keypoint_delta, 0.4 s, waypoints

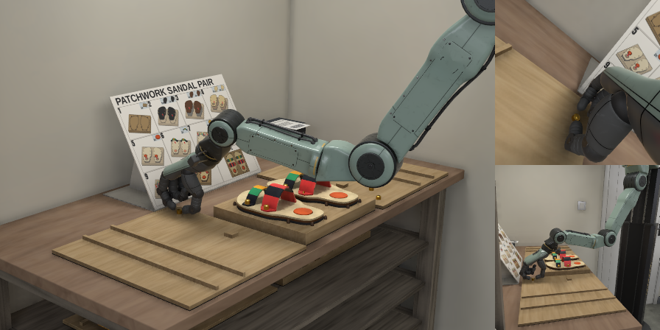R -154 660 1765, -2 100 2, -78 -3 63, 11, tips 22 35 128, 24 78 131, 8 52 89, -13 49 79. Base. Camera 673, 0 29 96, 100 -1 0

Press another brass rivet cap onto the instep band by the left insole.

R499504500497499503504499498t500501500i500498500m500500499r500500500 B500500500
